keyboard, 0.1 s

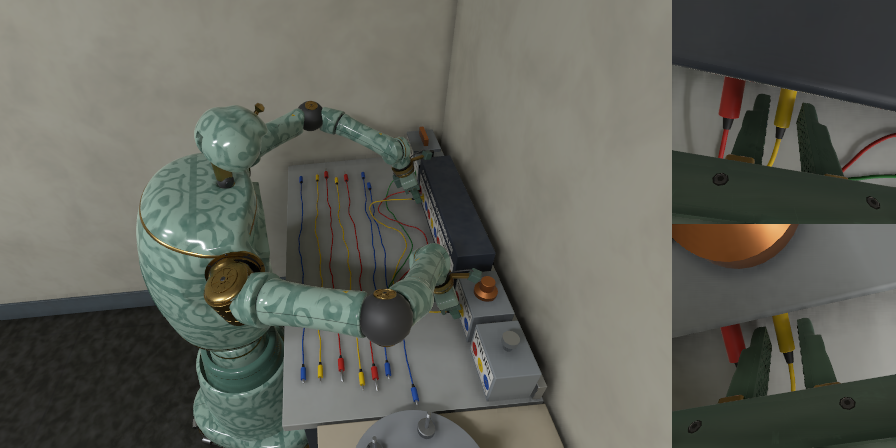R 242 936 654, 38 92 2, 6 0 -100, 24. L 211 937 1112, 38 92 2, 6 0 -100, 24. Base. Camera 989, -5 68 73, 100 7 0

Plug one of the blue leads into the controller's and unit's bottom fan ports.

R> a3 r9 s1 e1 l1 L> a4 r9 q1
